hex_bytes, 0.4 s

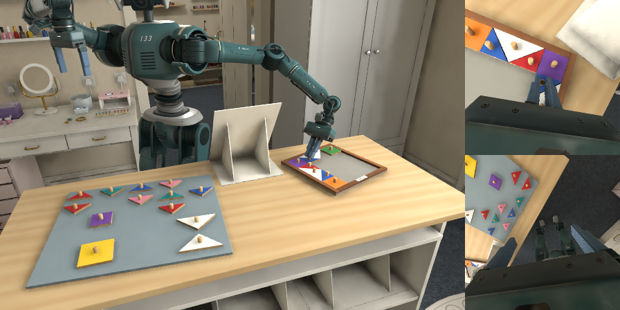R -518 208 1068, 0 100 0, -86 0 51, 110. L 278 572 1129, -43 81 -39, -67 0 74, 11. Base. Camera 613, -2 45 89, 100 4 0

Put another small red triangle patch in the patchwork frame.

8008008008008008000007FE801804800800800C92800800800
